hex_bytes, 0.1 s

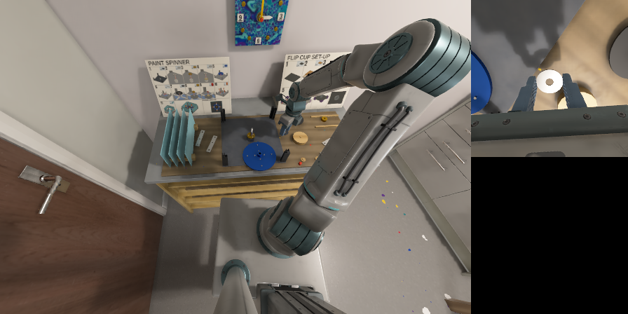R 245 602 513, 0 100 0, 72 0 70, 37. Base. Camera 660, 0 86 51, 100 0 0

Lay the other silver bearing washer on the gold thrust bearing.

88F73E7558067F783FB79800800800
